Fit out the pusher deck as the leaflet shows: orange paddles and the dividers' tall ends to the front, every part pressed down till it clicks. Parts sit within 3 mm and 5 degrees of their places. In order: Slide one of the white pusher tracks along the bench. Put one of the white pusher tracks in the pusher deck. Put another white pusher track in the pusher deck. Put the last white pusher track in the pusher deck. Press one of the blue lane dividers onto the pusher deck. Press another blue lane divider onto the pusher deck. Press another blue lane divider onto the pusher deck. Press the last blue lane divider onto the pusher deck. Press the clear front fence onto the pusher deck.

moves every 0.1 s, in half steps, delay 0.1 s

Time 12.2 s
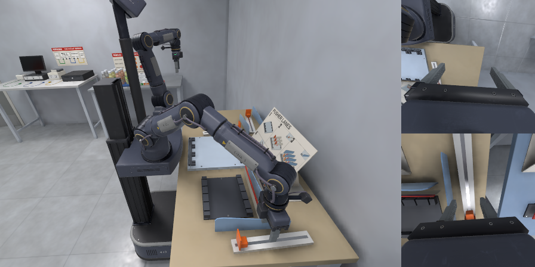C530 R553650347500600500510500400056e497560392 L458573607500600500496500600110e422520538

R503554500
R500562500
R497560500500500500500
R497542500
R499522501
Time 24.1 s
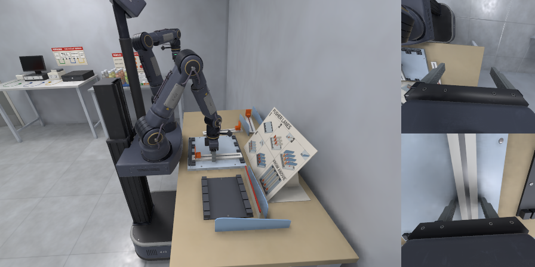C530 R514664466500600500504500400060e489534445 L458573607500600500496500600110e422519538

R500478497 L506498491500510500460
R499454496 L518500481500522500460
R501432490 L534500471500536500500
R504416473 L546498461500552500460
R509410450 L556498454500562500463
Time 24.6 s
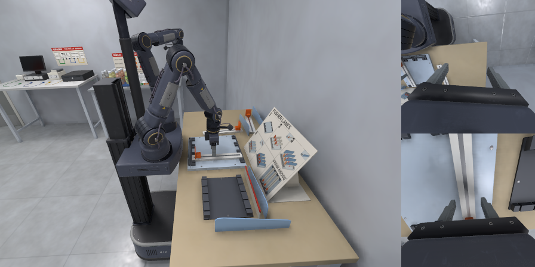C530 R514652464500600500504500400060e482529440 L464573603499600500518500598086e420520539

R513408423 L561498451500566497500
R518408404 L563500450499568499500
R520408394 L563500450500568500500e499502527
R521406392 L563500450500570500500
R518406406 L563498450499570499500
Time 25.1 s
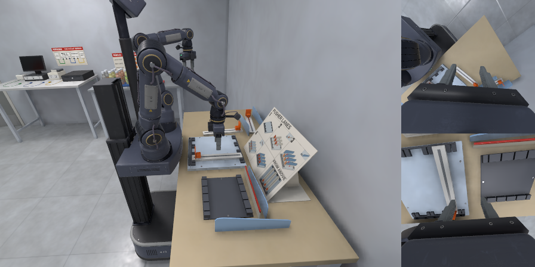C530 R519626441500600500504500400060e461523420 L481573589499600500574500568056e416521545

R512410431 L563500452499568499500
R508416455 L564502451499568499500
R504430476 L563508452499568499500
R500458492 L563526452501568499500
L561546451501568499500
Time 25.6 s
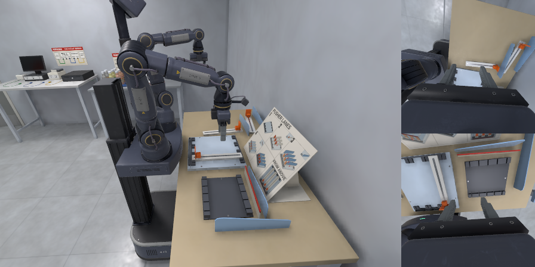C530 R521605427500600500504500400060e448523413 L498574576500600500600500509056e422521557

L566568450499570499500
L564586451499568499500
L564596451499568499500
L561594451499568499500
L561594451501568499500
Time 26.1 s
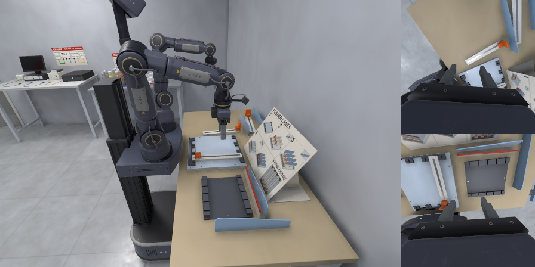C530 R521604427500600500504500400060e448523412 L516596562499600500584501446056e438523569

L564598451501568499500e600534544
L564598451499568499500e607544542
L560596455499566499500
L555598458500560497500
L546596464500550497500
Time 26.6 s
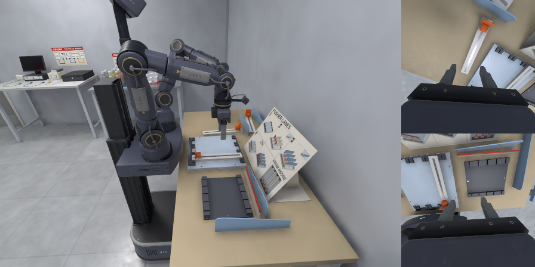C530 R522604427500600500504500400060e448523412 L535625548499600500530501405056e470536580

L531596477499534499500
L518594490499518499500
L506580497501506499500
L500564500501502499500
L499540501
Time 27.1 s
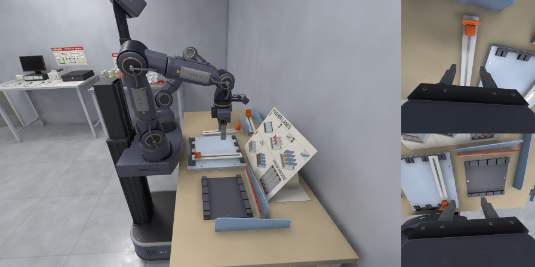C530 R521604427500600500504500400060e448523412 L540646544499600500513500401056e484546582

L497520503
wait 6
L497498500
hold
hold
hold
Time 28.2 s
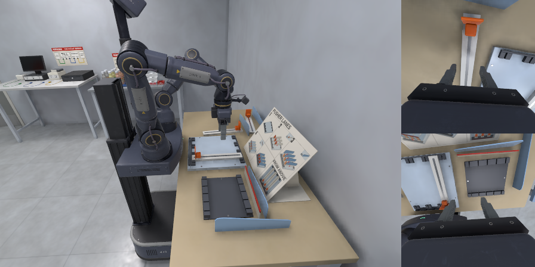C530 R521604427500600500504500400060e448523412 L540650544500600500513500401056e486548582

L497504500
L497514500
L500536500
L500556500
L499566501
L497562500
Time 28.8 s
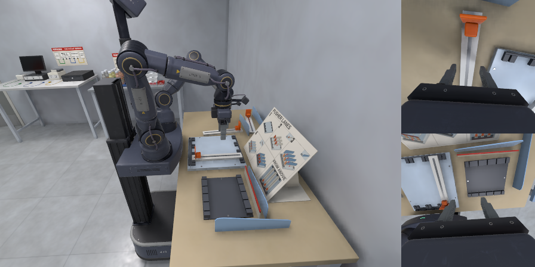C530 R521604427500600500504500400060e448523412 L540658544500600500513500401056e490552582

L499542499
L497524500
L497508500
hold
hold
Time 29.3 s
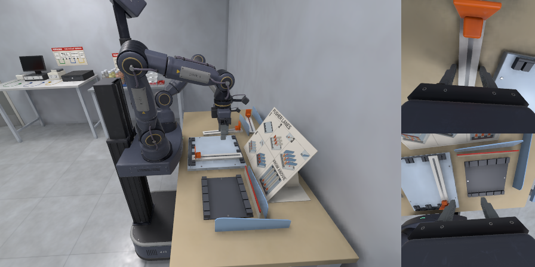C530 R521604427500600500504500400060e448523412 L540668544500600500513500401056e495557582

L499498499500500500475
hold
hold
hold
hold
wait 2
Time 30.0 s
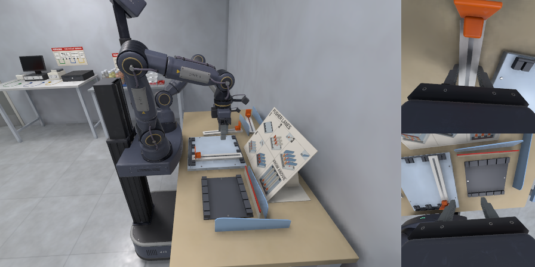C530 R521604427500600500504500400060e448523412 L540668544500600500513500401044e495557582

hold
L499488501
L499472499499496499500
L493450490499486499500
L490436482500474500500
L485448469500456500500
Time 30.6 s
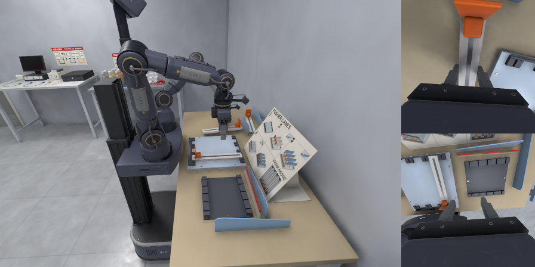C530 R521604427500600500504500400060e448523412 L539659542500600500523500403044e490551580

L481472459500442500500
L478490454500432500500
L478496451500428500500
L478498454500430500500
L477498452499430501500
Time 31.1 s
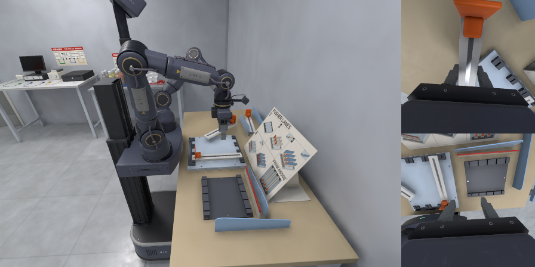C530 R521604427500600500504500400060e448523412 L534656532501600500571500429044e490545573

L477498452499428501500e508488463
L475498451500428500500e508488460
L477498452500428500500e505488455
L477498452500428500500e502486452
L477498452500426500500
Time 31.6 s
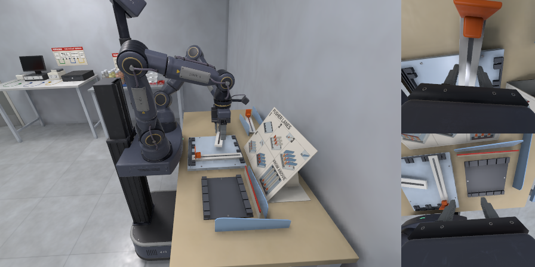C530 R521604427500600500504500400060e448523412 L527656517500600500600500497044e492541558

L477498452500428500500
L477498452500428500500
L478498451500428500500
L478498454499430501500
L477498452499428501500
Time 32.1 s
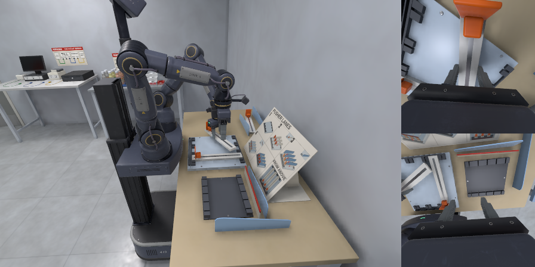C530 R521604427500600500504500400060e448522412 L522656504500600500580500560044e491537544

L477498452500428500500
L477498452500428500500
L477498452499428499500
R499498501 L478500454499430499500
L480498461500440500500
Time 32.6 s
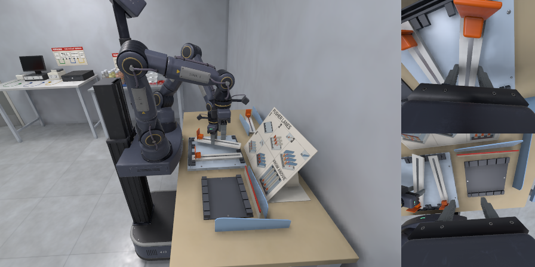C530 R521604427500600500504500400060e448522412 L516656492500600500529500596044e488535531

L484498468500452500500
L488498480500468500500
L494500492500484500500
L497504497500494500500
L497510500
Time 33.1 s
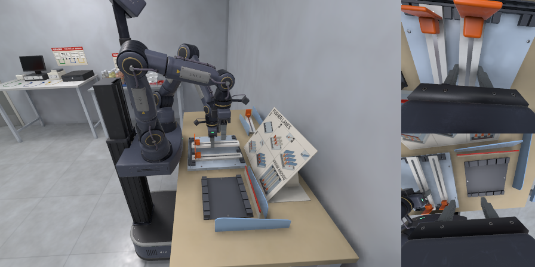C530 R522604427500600500504500400060e448522412 L513656486500600500497500600044e484534522

L499514501
L497516503
L497510503
hold
hold
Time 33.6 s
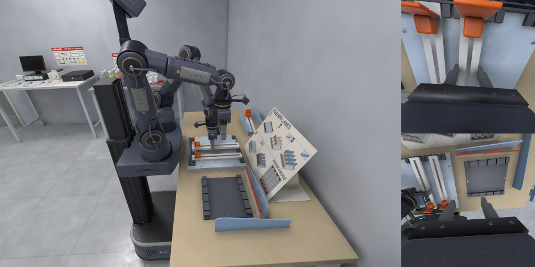C530 R522604427500600500504500400060e448522412 L513659486500600500496500600044e486536520

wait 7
L499500501
L500504503500498500500
L501508501
L500510503
L499508501
L499508501
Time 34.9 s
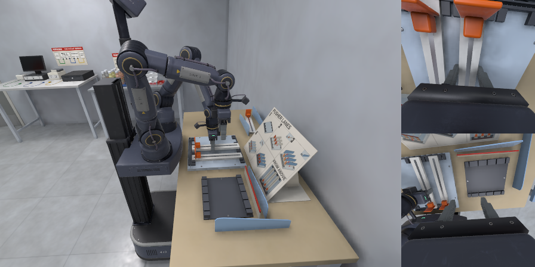C530 R522604427500600500504500400060e448522412 L514661486500600501496499600044e487537519

L499506501499500499500
L499498501500500500500
L497496500500500500500
L497496500
hold
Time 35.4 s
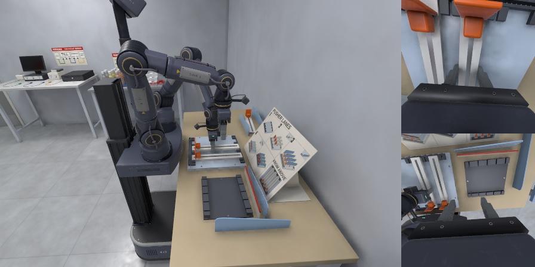C530 R522604427500600500504500400060e448522412 L514662486500600500496500600044e487537519

L499498501
hold
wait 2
L499502501
hold
hold
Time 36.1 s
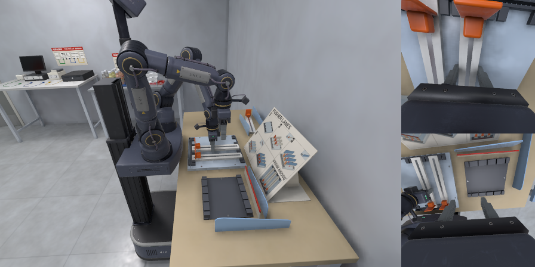C530 R522604427500600500504500400060e448522412 L514662486500600500496500600044e488538519

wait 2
L499492501
L499488501
L496488501
hold
L499498501
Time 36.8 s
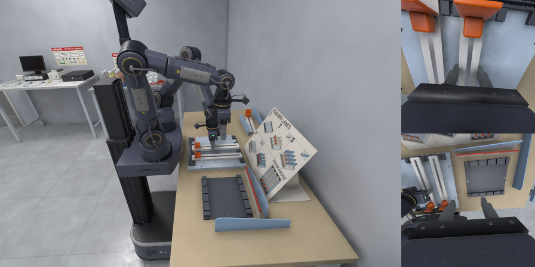C530 R522604427500600500504500400060e448522412 L514661486500600500496500600044e487537520

L499502501
L499504501
L499506501
L499506501
L499506501
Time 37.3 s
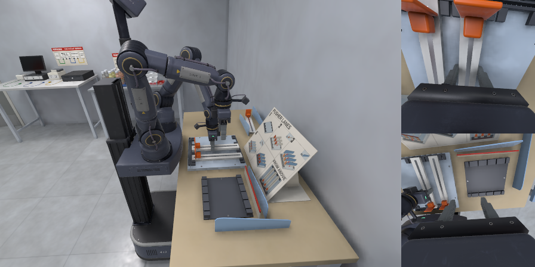C530 R522604427500600500504500400060e448522412 L514662486500600500496500600044e487537519

L499504501
L499502501
hold
hold
hold
L499506501
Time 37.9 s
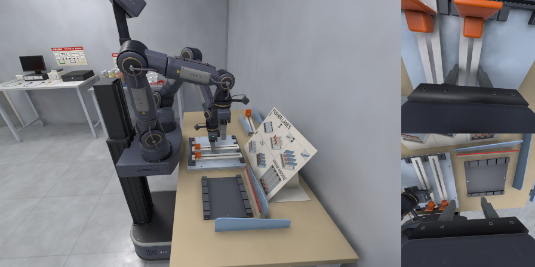C530 R522604427500600500504500400060e448522412 L514663486500600500496500600044e488538518

L499514501
L499516501
L499520501
L499522501
L499520501
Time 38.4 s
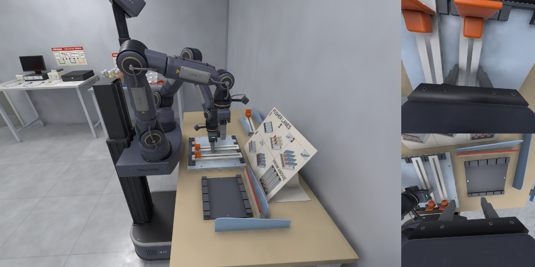C530 R521604427500600500504500400060e448522413 L514664486500600500496500600044e488538518

L499512501
L499504501
L499500501
L499496501
L499494501
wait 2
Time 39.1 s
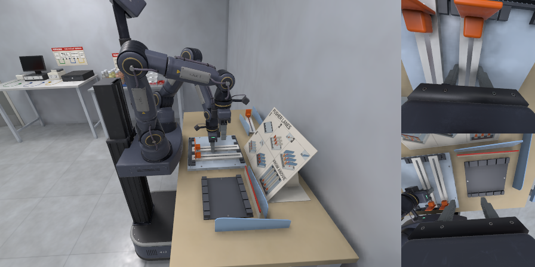C530 R522604427500600500504500400060e448523412 L514664486500600500496500600044e488538518

L499496501
L499498501500500500517
hold
hold
hold
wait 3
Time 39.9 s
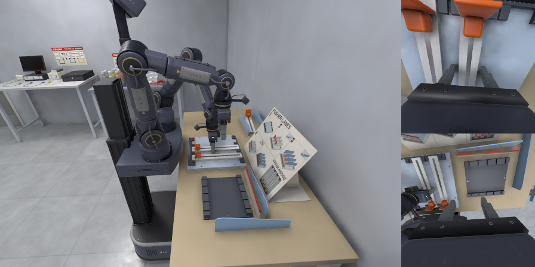C530 R522604427500600500504500400060e448522412 L514664486500600500496500600061e488538518

hold
hold
hold
L497502503
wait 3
L499490501
L500476503500502500496
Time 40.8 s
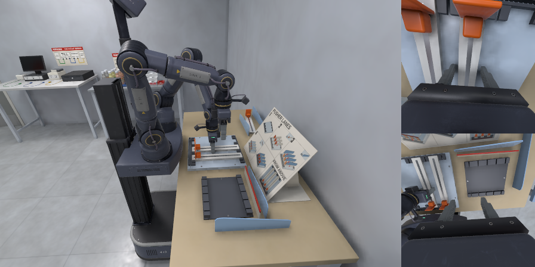C530 R522604427500600500504500400060e448522412 L514664486500600500496500600061e488538518

L507450513500506500500
L519426527500512500500
L536418549500524500500
L553422568500536500500
L566446584500544500500
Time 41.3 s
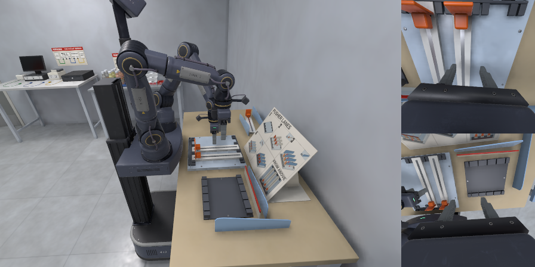C530 R521604427500600500504500400060e448522412 L518650492500600500506500600057e483532530

L572472589500548500500
L575490592500550500500
L575496595500550500500
L572500592501548499500
L574500591501550499500
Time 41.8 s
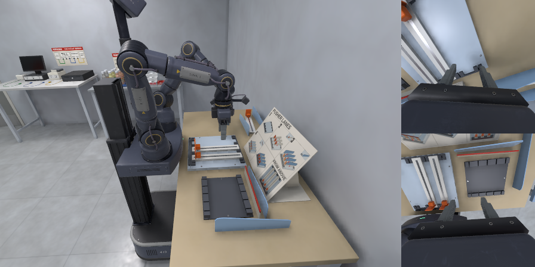C530 R522604427500600500504500400060e448522412 L538642516500600499549501587057e487534550

L576500594501550499500
L575500592500550500500
L575498595500550500500
L571500591501550499500
L574500591501550499500
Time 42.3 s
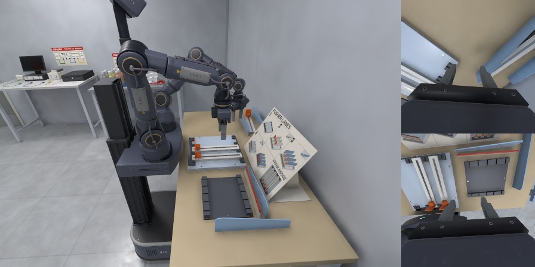C530 R522604427500600500504500400060e448522412 L559642541499600499583501556057e495544562

L574500591501550499500
L575498592500550497500
L572498589500548497500
L566498581500544500500
L555500564501536499500
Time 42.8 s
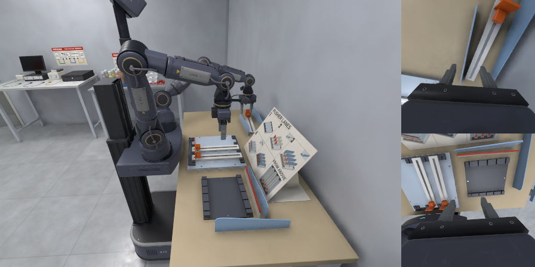C530 R522604427500600500504500400060e448522412 L580642566500600500599500513057e504561570

L536504546501526499500
L520512525501514499500
L507526510
L500538503501502499500
L499534499
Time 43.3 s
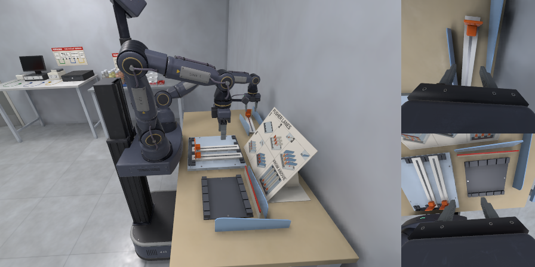C530 R522604427500600500504500400060e448522412 L589645576500600500600500493057e512575570

L499520499
L499508499
hold
hold
hold
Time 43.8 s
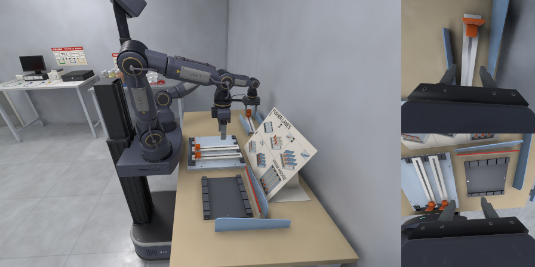C530 R522604427500600500504500400060e448522412 L589651576500600500600500492057e512577570

hold
hold
L497496497
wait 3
L497504500
L499516499
L499538499
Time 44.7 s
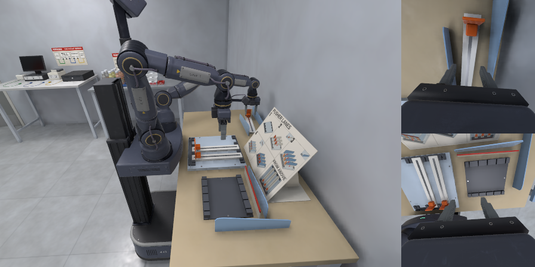C530 R522604427500600500504500400060e448522412 L589651576500600500600500492057e512577570

L499556499
L499564499
L499560501
L499542501
L497522500
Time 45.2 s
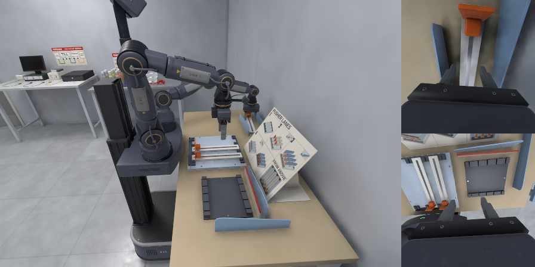C530 R522604427500600500504500400060e448522412 L589665576500600500600500492057e514584570

L499506499
hold
hold
L497498500500500500475
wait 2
L499498499
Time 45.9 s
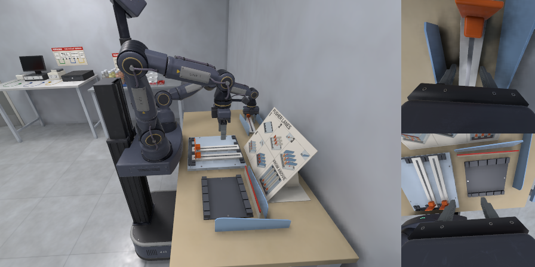C530 R522604427500600500504500400060e448522412 L589668576500600500600500492057e514586570

hold
hold
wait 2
L497488500
L497474500
L499446499
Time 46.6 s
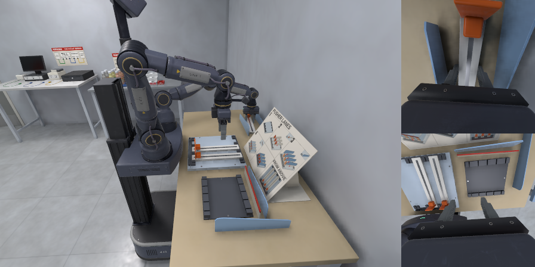C530 R522604427500600500504500400060e448522412 L589668576500600500600500492044e514586570

L496422496499498499500
L486406489499492499500
L473410479500484500500
L454432458501472501500
L433458440499460501500
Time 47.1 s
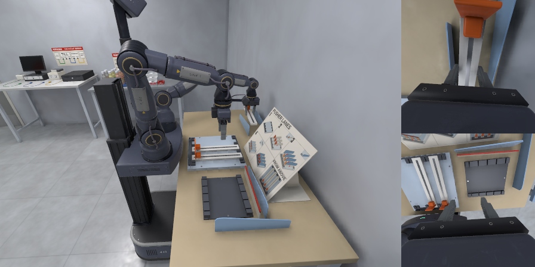C530 R522604427500600500504500400060e448522412 L587649574501600500600499498044e510572571

L417480428499450501500
L411492422499446501500e452426489
L408498417499444501500e456434482
L410498418500444500500e459440474
L410498418500444500500
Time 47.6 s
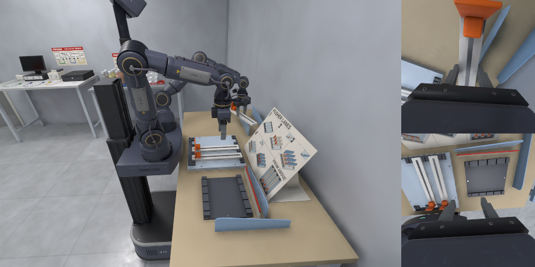C530 R522604427500600500504500400060e448522412 L565643554500600500590500543044e496549568

L407498415499442501500
L408498417499442501500
L411498419499444501500
L410498418499442501500
L410498421499444501500
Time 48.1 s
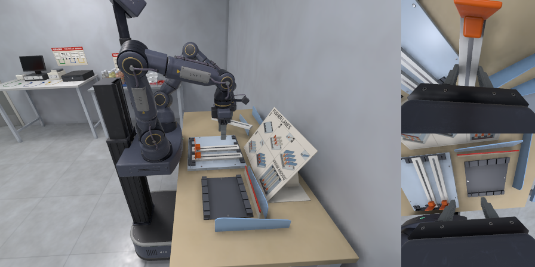C530 R522604427500600500504500400060e448522412 L541643532501600500555500583044e485535558

L410498418500444500500
L411500419501444501500
L424502432499452501500
L440510447499462501500
L461530468499476501500
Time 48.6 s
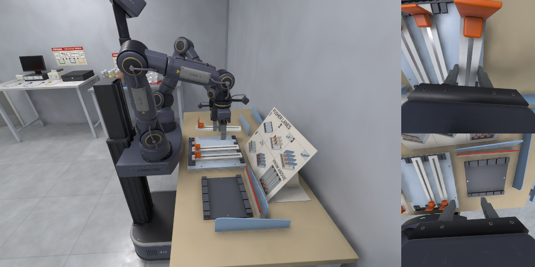C530 R521604427500600500504500400060e448522412 L518644511501600500508500600044e476528545

L481550485500488500500
L491560494
L496558499
L499540501
L499522501
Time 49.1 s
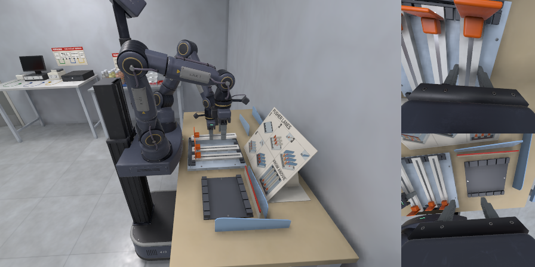C530 R522604427500600500504500400060e448522412 L512656506500600500496500600044e483531536

hold
L499500501
hold
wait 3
L499500501
hold
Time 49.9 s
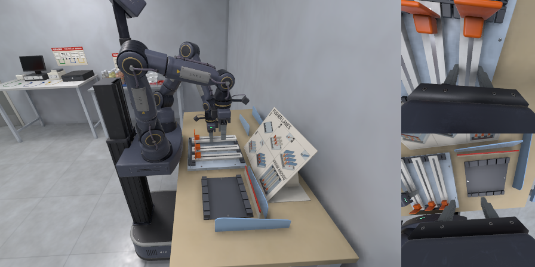C530 R522604427500600500504500400060e448522412 L512659506500600500496500600044e485533534

hold
L499498501
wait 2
L499500501
L500504503
L500508503
L499508501
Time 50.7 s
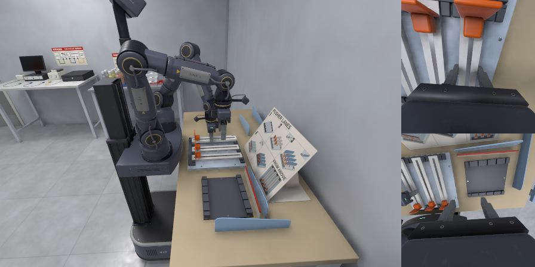C530 R522604427500600500504500400060e448522412 L513660506500600500496500600044e486533534

L499508501
L499508501
L499506501
L497504500
hold
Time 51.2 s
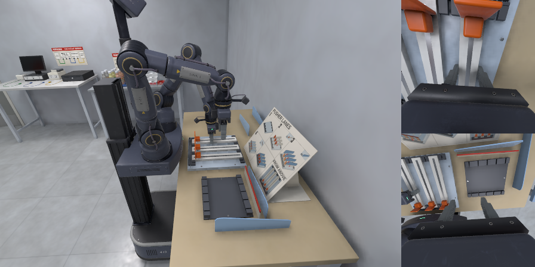C530 R522604427500600500504500400060e448522412 L513663506500600500496500600044e487535533

hold
hold
L499506501
L499514501
L499518501
L499520501
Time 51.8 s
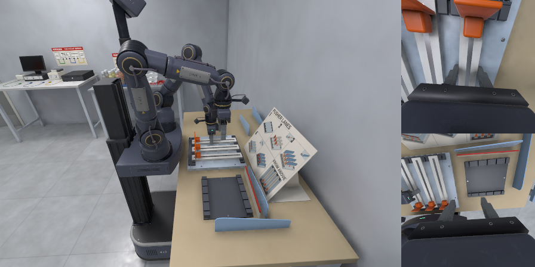C530 R521604427500600500504500400060e448522412 L513664506500600500496500600044e489535532

L499522501
L499520501
L499514501
L499506501
L499500501
L499496501
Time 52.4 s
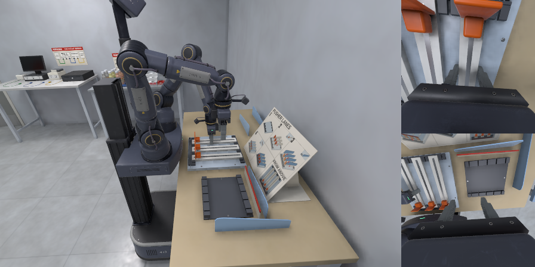C530 R522605427500600500504500400060e448523412 L513664506500600500496500600044e488535532

hold
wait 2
L499498501500500500517
L499500501
hold
hold
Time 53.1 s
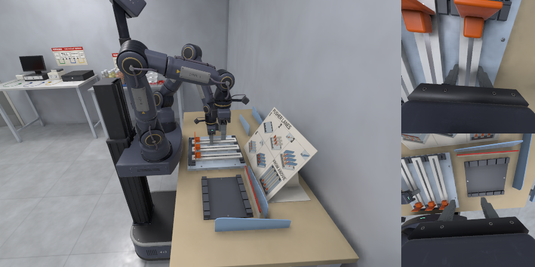C530 R522604427500600500504500400060e448522412 L513664506500600500496500600048e488535532

hold
hold
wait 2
L499490501
L500476503500498500461
L511448511500490500500
